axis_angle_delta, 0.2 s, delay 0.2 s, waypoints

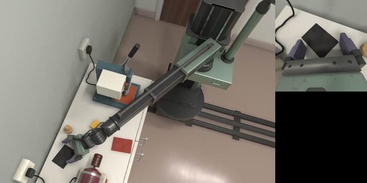R 845 -571 30, 50 -71 -50, -82 -58 0, 94. Base. Camera 1088 -268 1269, -48 -5 -87, -27 96 10

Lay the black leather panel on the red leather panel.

position: 0.1 -0.2 0.0; rotation: 0.24 -0.04 0.97 2.1; gripper: 9.4
base: 0.0 0.0 0.0
